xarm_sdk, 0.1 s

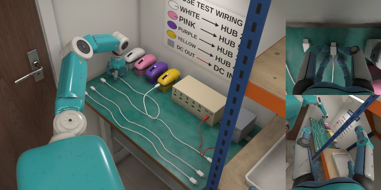R 338 -196 380, 20 97 -15, 97 -21 -9, 126, tips 0 -73 123, 72 0 123, 0 72 123, -72 0 123. L 351 773 15, -7 18 -98, 38 91 14, 35, tips 0 24 123, 24 0 123, 0 -24 123, -24 0 123. Base. Camera 31 -413 1011, 26 68 -68, 93 -37 0
right.set_servo_cartesian([337.7, -195.6, 379.6, -149.2, -79.8, 47.4])
right.set_gripper_position(850)
right.move_thumb(0.0, -72.6, 123.2)
right.move_index(72.4, 0.0, 123.3)
right.move_middle(0.0, 72.4, 123.3)
right.move_ring(-72.4, 0.0, 123.3)
left.set_servo_cartesian([351.1, 773.0, 15.3, 171.9, -7.6, 158.3])
left.set_gripper_position(234)
left.move_thumb(0.0, 24.1, 123.1)
left.move_index(24.3, 0.0, 123.4)
left.move_middle(0.0, -24.0, 122.6)
left.move_ring(-23.9, 0.0, 122.8)
base.move(0.0, 0.0, 0.0)

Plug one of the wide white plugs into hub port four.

right.set_servo_cartesian([337.9, -194.9, 379.5, -149.4, -79.8, 47.6])
left.set_servo_cartesian([350.8, 773.4, 14.1, 171.8, -7.7, 158.2])
left.set_gripper_position(222)
left.move_thumb(0.0, 22.1, 123.1)
left.move_index(21.7, 0.0, 123.5)
left.move_middle(0.0, -22.5, 123.3)
left.move_ring(-22.5, 0.0, 123.4)
base.move(-0.1, 0.0, 0.0)
